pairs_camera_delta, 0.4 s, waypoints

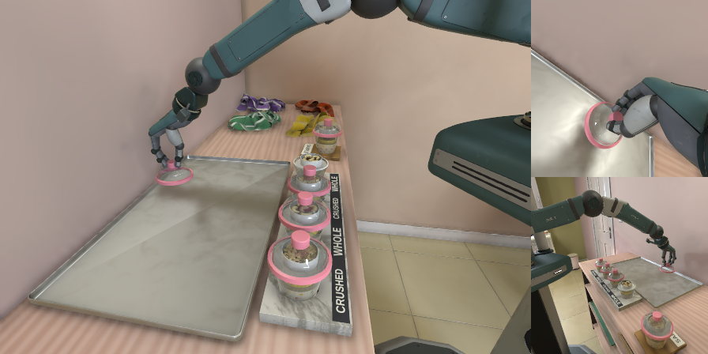R -241 -38 712, 2 89 46, -96 -12 27, 19, tips 15 28 124, 21 60 125, 4 63 125. Base. Camera 375, -2 -89 -46

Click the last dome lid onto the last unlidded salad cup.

position x=+25 y=-13 z=-7 rotation rx=+0.1 ry=+0.3 rz=+0.1 grip=-15 thumb thumb_x=+0 thumb_y=+9 thumb_z=-2 index index_x=-1 index_y=-4 index_z=-2 middle middle_x=+0 middle_y=-4 middle_z=-2 | base forward=+0 left=+0 turn_left=+0.0
